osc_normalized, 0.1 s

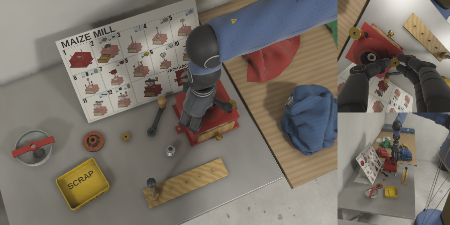R 602 -221 142, 0 1 -100, -48 88 1, 14, tips 0 -19 176, 15 17 177, -15 17 177. Base. Camera 249 66 1213, 35 -19 -92, -50 -86 -1

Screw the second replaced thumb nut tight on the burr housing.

[-0.002, -0.002, -0.002, 0.001, 0.001, -0.282, 1.00, 0.000, 0.000, 0.000, 0.000, 0.000, 0.000, 0.000, 0.000, 0.000, 0.000, 0.000, 0.000]
